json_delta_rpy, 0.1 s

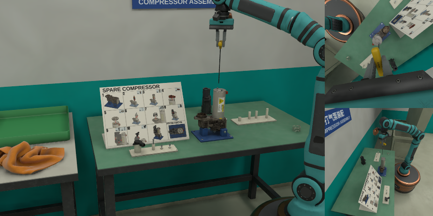R 542 186 1209, 0 -1 -100, 65 76 -1, 17. Camera -814 1163 1444, 85 -42 -32, -44 -90 0

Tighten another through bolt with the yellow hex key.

{"arm": {"position": {"x": -1.1, "y": 0.2, "z": 1.4}, "rotation": {"roll": -0.1, "pitch": 0.0, "yaw": 8.1}, "grip": 0.00}}
